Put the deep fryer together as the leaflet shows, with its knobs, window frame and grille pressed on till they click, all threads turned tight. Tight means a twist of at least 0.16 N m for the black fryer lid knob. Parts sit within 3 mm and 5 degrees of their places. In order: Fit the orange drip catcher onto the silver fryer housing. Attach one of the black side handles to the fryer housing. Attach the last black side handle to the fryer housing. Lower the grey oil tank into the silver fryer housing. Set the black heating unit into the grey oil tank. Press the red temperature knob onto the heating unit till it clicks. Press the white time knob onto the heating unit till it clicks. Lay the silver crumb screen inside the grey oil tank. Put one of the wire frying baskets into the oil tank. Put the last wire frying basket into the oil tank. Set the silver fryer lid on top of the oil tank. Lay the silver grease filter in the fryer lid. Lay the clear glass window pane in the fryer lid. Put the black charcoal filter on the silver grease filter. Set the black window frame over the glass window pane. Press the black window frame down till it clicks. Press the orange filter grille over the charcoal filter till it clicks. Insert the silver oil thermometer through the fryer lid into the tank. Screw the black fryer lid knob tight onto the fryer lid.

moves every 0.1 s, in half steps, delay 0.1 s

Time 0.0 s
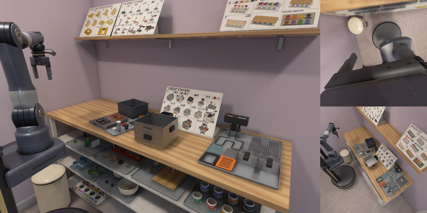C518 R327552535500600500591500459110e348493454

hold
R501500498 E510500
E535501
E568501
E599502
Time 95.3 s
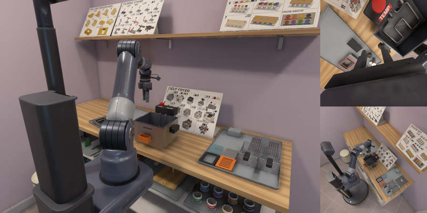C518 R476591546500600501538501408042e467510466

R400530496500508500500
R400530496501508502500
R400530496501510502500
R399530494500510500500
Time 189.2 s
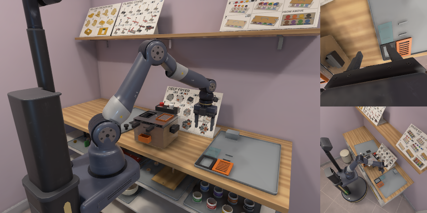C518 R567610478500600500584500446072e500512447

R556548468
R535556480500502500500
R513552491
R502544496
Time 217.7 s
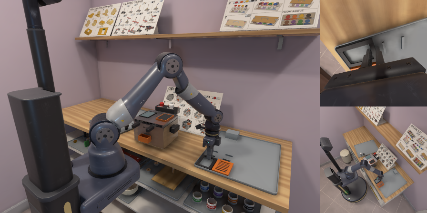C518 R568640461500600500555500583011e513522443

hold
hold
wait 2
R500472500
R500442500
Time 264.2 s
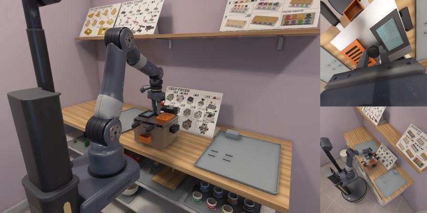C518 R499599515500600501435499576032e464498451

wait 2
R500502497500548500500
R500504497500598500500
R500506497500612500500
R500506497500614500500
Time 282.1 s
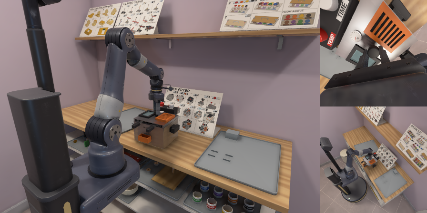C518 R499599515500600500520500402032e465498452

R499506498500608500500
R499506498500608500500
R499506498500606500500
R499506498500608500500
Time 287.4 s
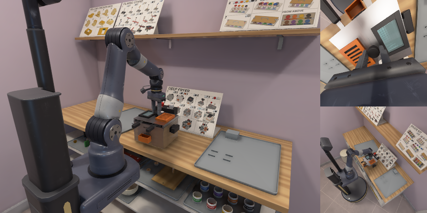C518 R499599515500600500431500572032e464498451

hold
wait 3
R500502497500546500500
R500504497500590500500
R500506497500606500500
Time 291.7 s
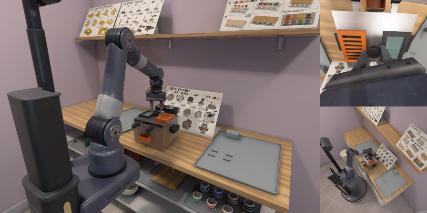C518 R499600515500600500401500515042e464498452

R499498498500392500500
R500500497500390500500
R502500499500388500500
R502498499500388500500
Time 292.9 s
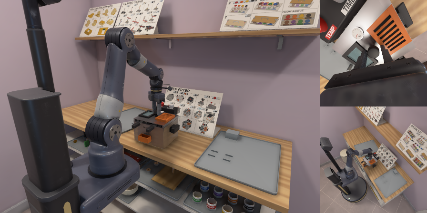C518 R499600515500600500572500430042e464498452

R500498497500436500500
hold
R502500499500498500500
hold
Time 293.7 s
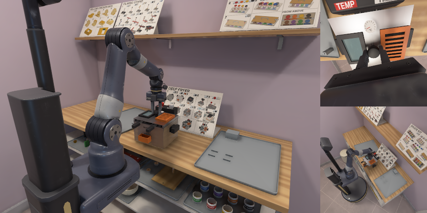C518 R499600515500600500593500463032e464498452

hold
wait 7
R500500497500548500500
R500504497500598500500
R500504497500614500500
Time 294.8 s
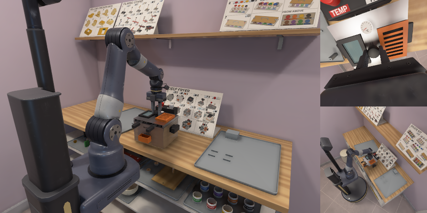C518 R499600515500600500573500432032e464498452

R500504497500612500500
R500504497500614500500
R500504497500616500500
R500504497500614500500
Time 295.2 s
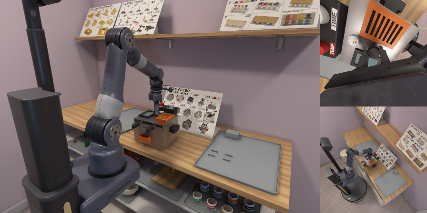C518 R499600515500600500496500400032e465498452

R500504497500610500500
R500504497500592500500
R500504497500570500500
R500504497500554500500
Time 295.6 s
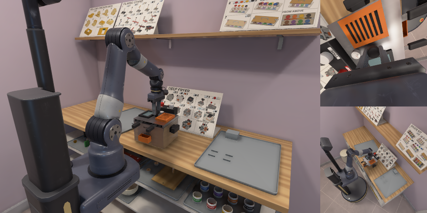C518 R499600515499600500433500426032e465498452

R500504497500542500500
R502504496500532500500
R500504497500524500500
R500504497500514500500
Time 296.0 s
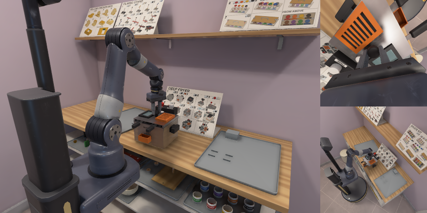C518 R499600515499600501416500445032e465498452

hold
hold
hold
hold
hold
R502500499500500500500
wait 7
R502500499500500500510
R502500499500500500508
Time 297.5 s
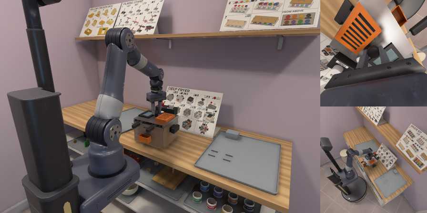C518 R499600515499600500415500447032e465498452

hold
R499498498
hold
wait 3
R500478497
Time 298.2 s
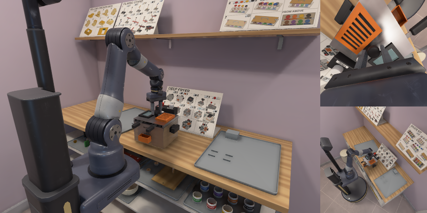C518 R499600515499600500415500447040e465498452

R499452496
R496428491
R489416481
R478418464
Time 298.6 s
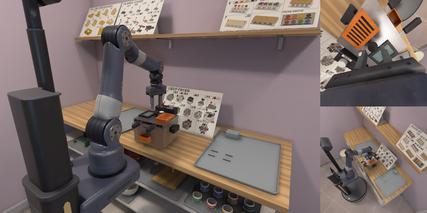C518 R498586513499600501415500447040e461496444

R466428448
R459436438499500498500
R457446439
R466460451
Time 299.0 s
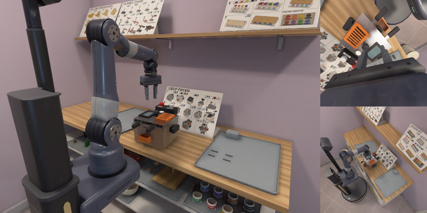C518 R489572500500600501415501447040e452493428

R478472464
R490486482
hold
hold
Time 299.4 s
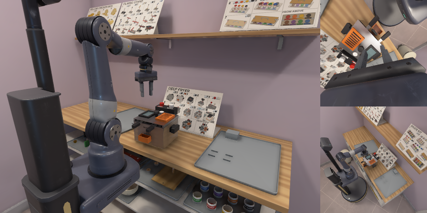C518 R486568496500600500415500447040e449492423

R500500500
hold
R500500500
hold
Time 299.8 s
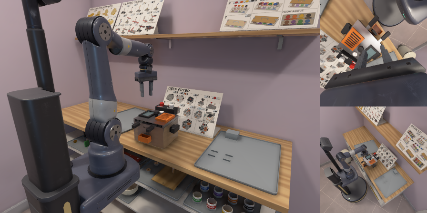C518 R486568496500600500415500447040e449492423

R500500500
hold
hold
hold
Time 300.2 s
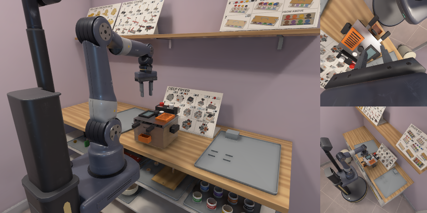C518 R486568496500600500415500447040e449492423

hold
hold
hold
hold
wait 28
done
